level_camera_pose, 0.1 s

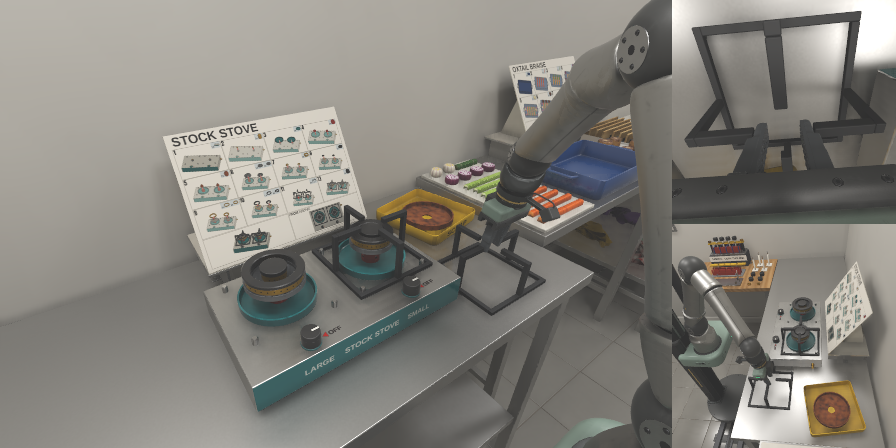R 346 473 696, -9 99 14, -84 0 -54, 33. Camera 569, -1 51 86, 100 2 0
R586618424491599514416500446033

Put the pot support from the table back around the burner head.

R586618424491599514416500446043
